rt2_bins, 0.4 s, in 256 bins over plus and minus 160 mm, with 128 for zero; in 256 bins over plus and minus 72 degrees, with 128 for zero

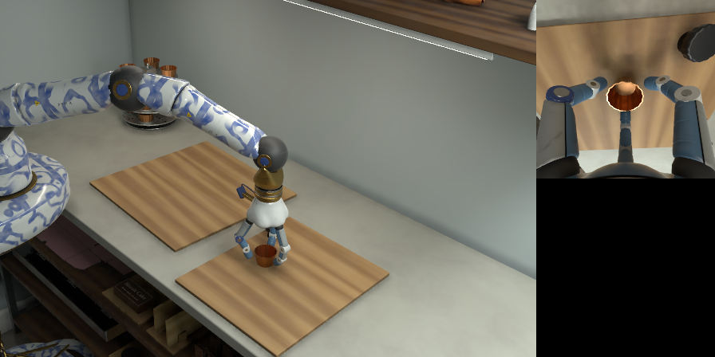R 415 -524 39, 0 0 -100, 83 -55 0, 60, tips 0 -38 146, 33 19 146, -33 19 146. Base. Camera -437 -1337 917, 62 60 -50, 71 -71 4

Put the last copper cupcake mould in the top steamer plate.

0 128 128 128 128 128 128 177 128 135 128 121 124 128 134 124 128 128 128 128
